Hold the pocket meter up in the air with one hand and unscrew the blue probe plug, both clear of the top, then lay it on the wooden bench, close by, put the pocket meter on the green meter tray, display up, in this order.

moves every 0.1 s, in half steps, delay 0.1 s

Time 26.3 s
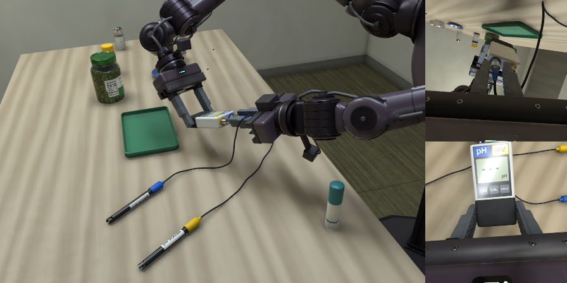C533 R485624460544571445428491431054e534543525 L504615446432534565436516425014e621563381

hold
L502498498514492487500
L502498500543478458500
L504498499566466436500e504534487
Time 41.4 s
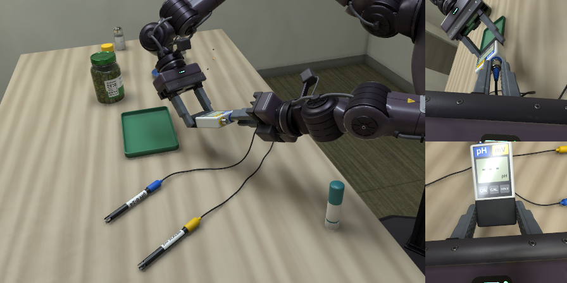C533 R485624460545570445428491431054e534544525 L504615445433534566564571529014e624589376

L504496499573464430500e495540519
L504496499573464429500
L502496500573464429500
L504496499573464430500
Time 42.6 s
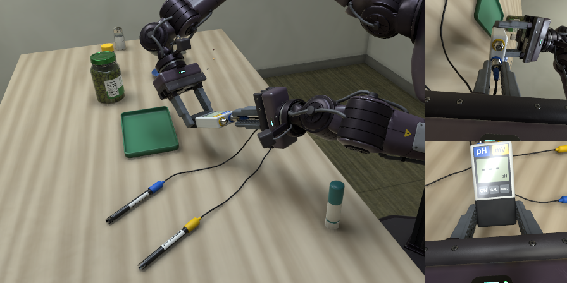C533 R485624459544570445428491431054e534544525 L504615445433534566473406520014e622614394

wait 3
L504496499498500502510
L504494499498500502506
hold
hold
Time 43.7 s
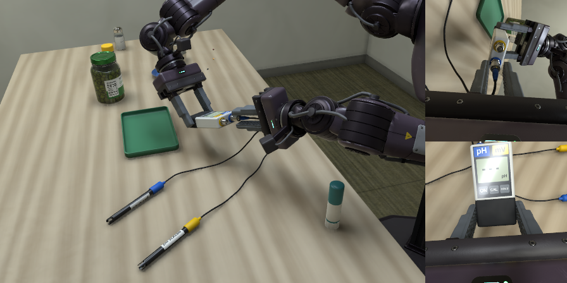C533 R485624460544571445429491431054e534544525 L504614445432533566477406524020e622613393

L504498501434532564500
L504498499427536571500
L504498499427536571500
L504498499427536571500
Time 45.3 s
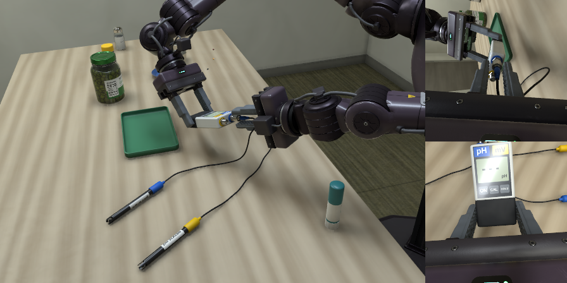C533 R485624460544571445428491431054e534544525 L504614445433534566513593465020e624578375

L502498502427536573500
L502500502429536573500e487458518
L502498502427536571500
L502498500427536571500
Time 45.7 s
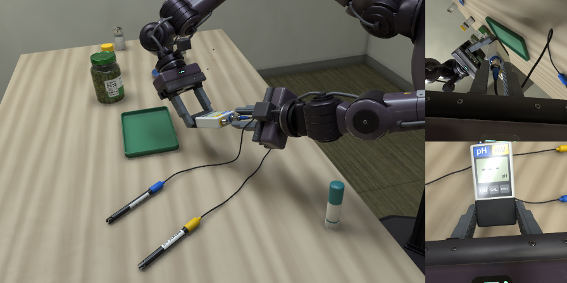C533 R485624460544571445428491431054e534544525 L504615445432534566461560430020e623571377

L502498502443530557500
L502498500471514529500
hold
hold
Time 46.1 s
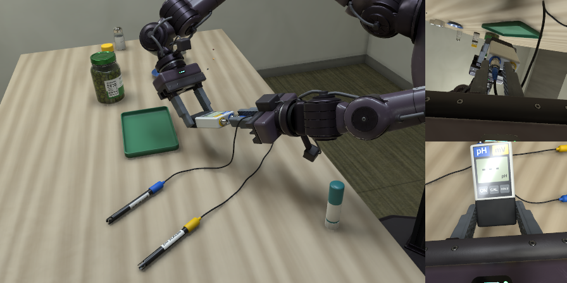C533 R485624460544571445428491431054e534544525 L504615445432534565436516425020e621564380

L504498499502500500480
hold
L502498500500500500500
hold
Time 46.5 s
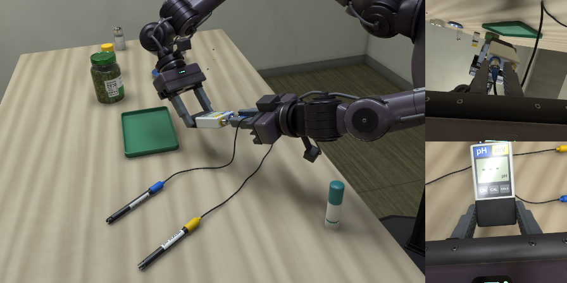C533 R485624460544571445429491431054e534544525 L504615445432533566436517425020e621564380

L504496501
hold
hold
hold
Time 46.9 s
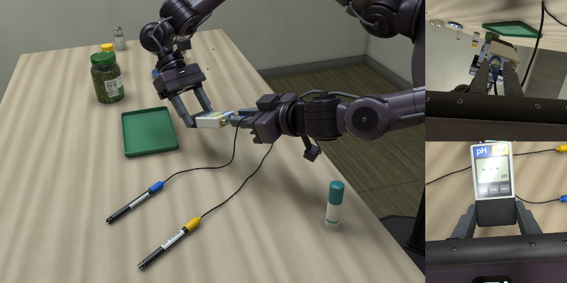C533 R485624460544571445428491431054e534544525 L504614445432534566436517425019e621564380

hold
hold
L502498500514492487500
L502498500543478458500
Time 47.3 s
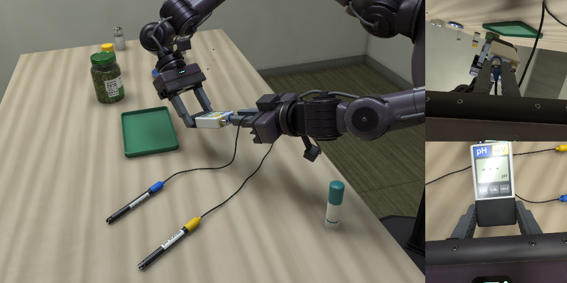C533 R485624460544571445428491431054e534544525 L504614445432533566436519425014e621564380

L504498499564468436500
L504498499571464429500
Re495504495 L504498499573462429500e503544491
L504498499573462429500
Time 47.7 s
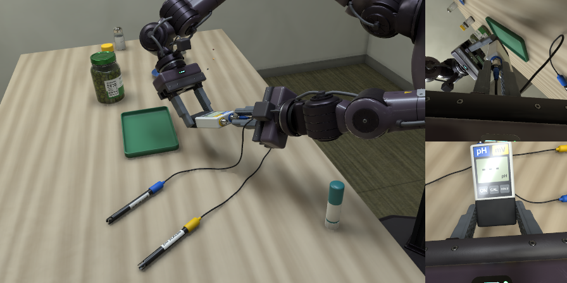C533 R485624460545571445428491431054e534544525 L504614445433534566477575438014e623571376

L504498499573464429500
L502498500573464429500
L502498500573464430500
L504496501573462429500e497546509
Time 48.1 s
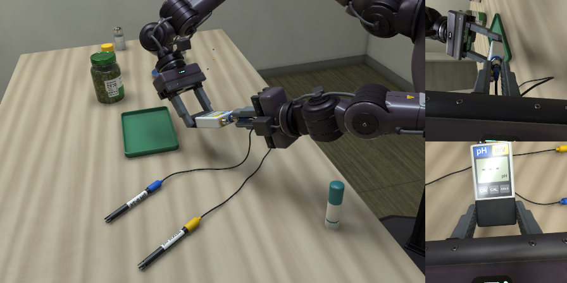C533 R485624460545571445428491431054e534544525 L504615445433534566543590498014e624585375

L504496499573464429500
L504496499573464430500
L502496500573464430500e497540517
L502496500573464429500
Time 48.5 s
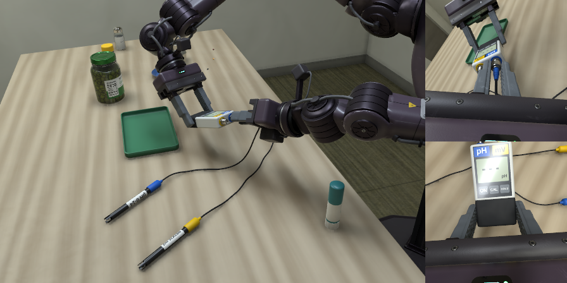C533 R485624460545570445428491431054e534544525 L504615445433534566572549549014e624592377

L504496499573464429500
L504496499573462429500
L504496499573462430500
L504496499573464430500
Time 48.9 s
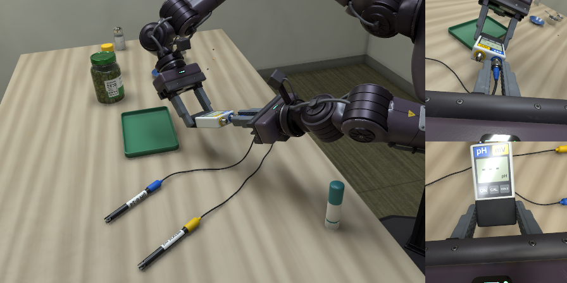C533 R485624460545570445428491431054e534544525 L504614445433534566560473575014e624601381

L502496500573464430500e493528530
L502494500573464429500
L504494497573464429500
L504496497573462430500
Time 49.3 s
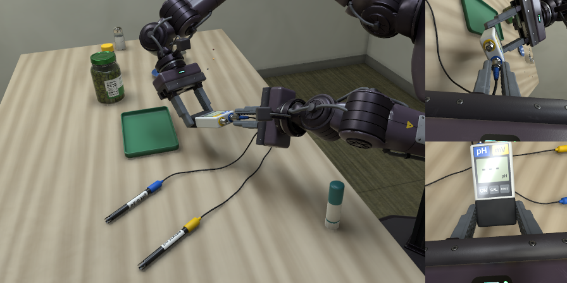C533 R485624459545570444428491431054e534544525 L504614445433534566509415553014e623609387

L504496497559470443500
L504496497530484473500
hold
hold
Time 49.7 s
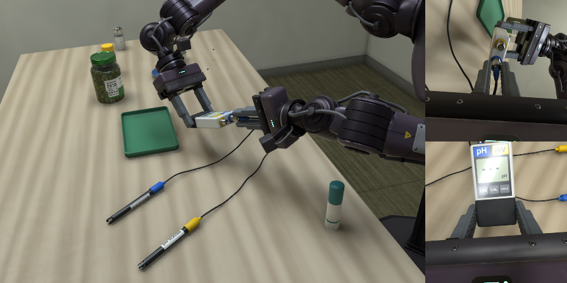C533 R485624459544570445428491431054e534544525 L504615445432534566472406519014e622614393

hold
hold
L504496499500500502510
L504496499500500502506
hold
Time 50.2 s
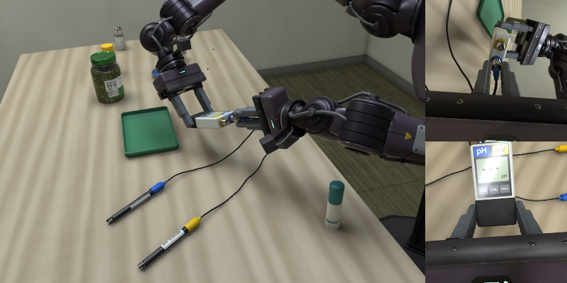C533 R485624459544571445428491431054e534544525 L504615445433533566472406518014e623614394

hold
hold
hold
L502496502484508515500
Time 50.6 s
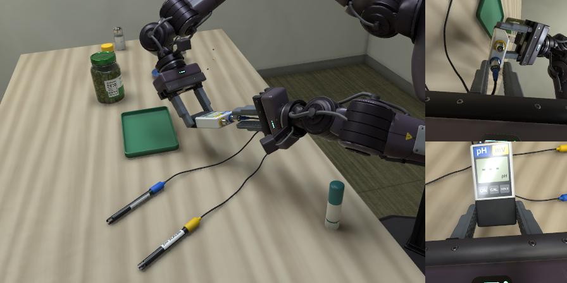C533 R485624460545571445428491431054e534544525 L504614445432533566472406518020e623614393

L502496502455522542500
L504498499434532564500e500468465
L504498499427536571500
L504498499427536573500
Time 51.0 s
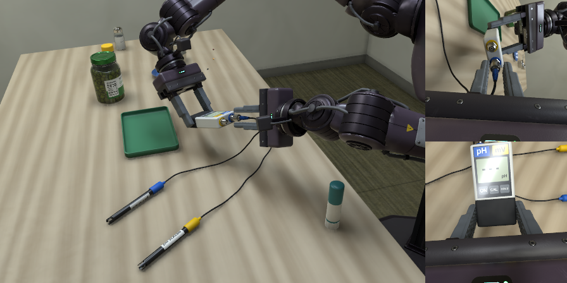C533 R485624460544571445428491431054e534544525 L504614445432534566511416554020e623610389

L504498501427536573500
L504498501427536571500
L504498499427536571500
L502498500427536571500e498452476
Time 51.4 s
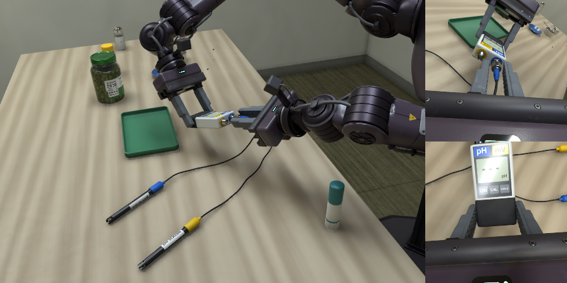C533 R485624460544571445429491431054e534544525 L504614445432533566565486574020e624602381

L502498500427536571500
L504498501427536571500
L504498499427536571500
L504496499427536573500
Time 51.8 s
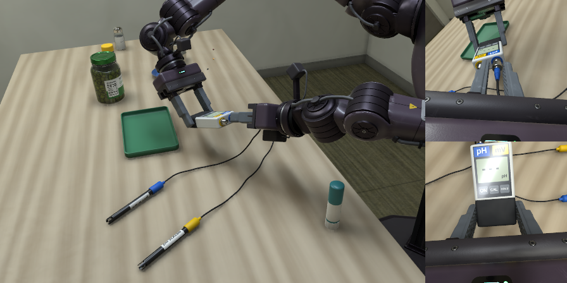C533 R485624460544571445429491431054e534544525 L504614445433534566572551547020e625594377

L504498499427536571500
L504500499427536571500e493448497
L502498502427536571500
L502498502427536571500
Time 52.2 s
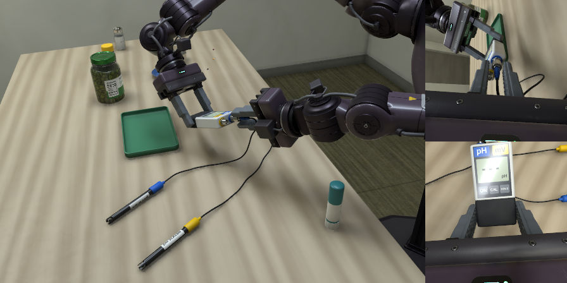C533 R485624460544571445428491431054e534544525 L504614445432534566528594480020e624581374

L502498502427536571500
L502498502427536571500
L502498502427536571500
L502498502427538571500
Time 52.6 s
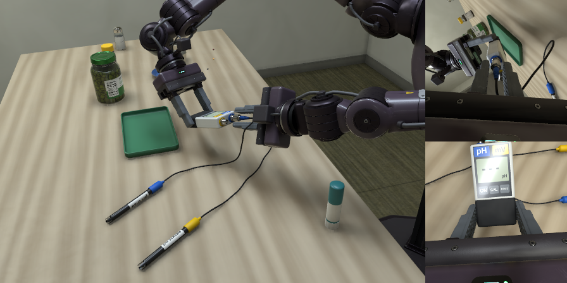C533 R485624460544571445428491431054e534544525 L504614445432534565469567432020e623571376

L502498500427538571500e486460525
L502498500443530559500
L502498502473514529500
L504500501493504507500
